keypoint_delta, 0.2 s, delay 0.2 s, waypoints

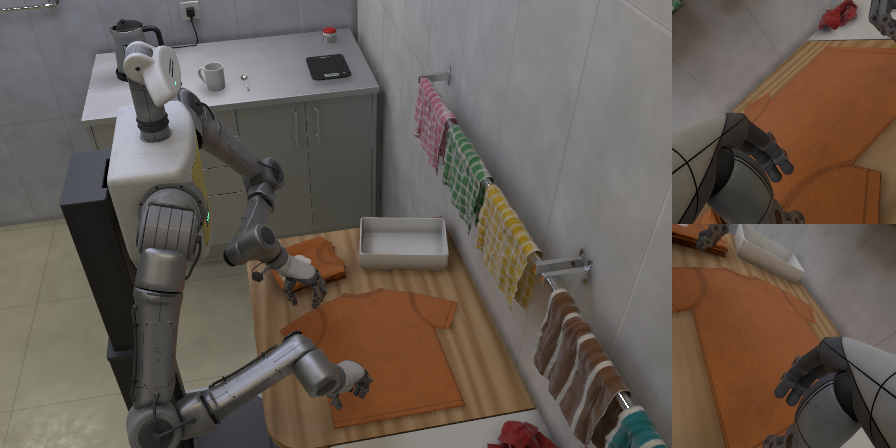R -15 1320 959, 0 100 0, 64 0 77, 40, tips 14 23 134, 25 78 135, 6 79 135, -11 79 131. L -123 1302 1258, 1 100 0, -100 1 4, 39, tips 14 -23 134, 25 -78 135, 6 -79 135, -11 -79 131. Base. Camera 1400, -2 63 77, 100 3 0

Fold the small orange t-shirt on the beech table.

R492508498502501494498501507t500500500i500500500m500498500r500500500 L467524484494499501502500498t500500500i500500500m500500500r500500500
